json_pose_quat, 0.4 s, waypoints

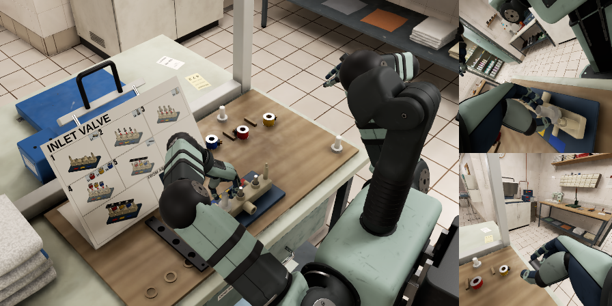R 383 -439 273, 67 22 -71, 33 -94 1, 14, tips 13 21 105, 13 58 106, 5 37 62, -8 34 55. L 446 -38 117, 0 0 -100, 61 80 0, 24, tips 14 -19 105, 21 -55 105, 6 -57 105, -8 -36 49. Camera -71 648 1060, 43 -59 -68, -81 -59 0
{"right": {"position": [0.383, -0.439, 0.273], "rotation": [0.058, -0.912, -0.158, -0.375], "gripper": 0.014, "thumb": [0.013, 0.021, 0.105], "index": [0.013, 0.058, 0.106], "middle": [0.005, 0.037, 0.062], "ring": [-0.008, 0.034, 0.055]}, "left": {"position": [0.446, -0.038, 0.117], "rotation": [0.003, -0.319, -0.948, -0.001], "gripper": 0.024, "thumb": [0.014, -0.019, 0.105], "index": [0.021, -0.055, 0.105], "middle": [0.006, -0.057, 0.105], "ring": [-0.008, -0.036, 0.049]}}

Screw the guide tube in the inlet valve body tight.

{"right": {"position": [0.383, -0.440, 0.273], "middle": [0.005, 0.037, 0.063]}, "left": {"position": [0.443, -0.039, 0.117], "rotation": [0.003, 0.094, -0.996, -0.004], "thumb": [0.013, -0.021, 0.105], "index": [0.020, -0.058, 0.106], "middle": [0.006, -0.058, 0.105], "ring": [-0.008, -0.034, 0.055]}}
